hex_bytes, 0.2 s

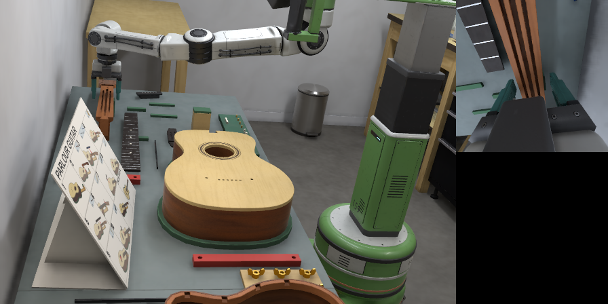R -353 682 1875, 0 100 0, -98 0 -18, 72. Base. Camera 1624, 5 41 91, 99 -12 0

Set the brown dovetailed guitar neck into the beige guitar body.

7FE7E77FF800800800A8D800800800
